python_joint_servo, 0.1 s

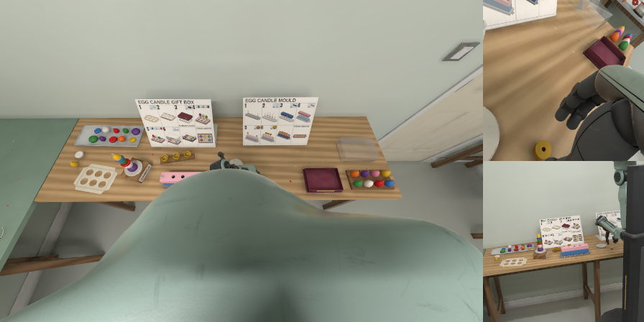R joints -2 -13 116 -37 -101 84, 387 -114 872, 0 1 -100, -1 -100 -1, 50, tips 19 21 149, 30 91 150, 8 91 150, -13 48 80. Torso joints 755. Base. Camera 91 -15 1714, 43 -10 -90, -23 -97 0
arm.servo_j([-0.027, -0.223, 2.016, -0.654, -1.768, 1.468])
arm.gripper.move(0.050)
arm.move_thumb(0.019, 0.021, 0.149)
arm.move_index(0.030, 0.091, 0.150)
arm.move_middle(0.008, 0.091, 0.150)
arm.move_ring(-0.013, 0.048, 0.080)
torso.move(0.755)
base.move(0.000, 0.000, 0.000)

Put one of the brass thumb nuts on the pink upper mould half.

arm.servo_j([-0.028, -0.226, 1.993, -0.655, -1.749, 1.485])
arm.move_thumb(0.019, 0.021, 0.148)
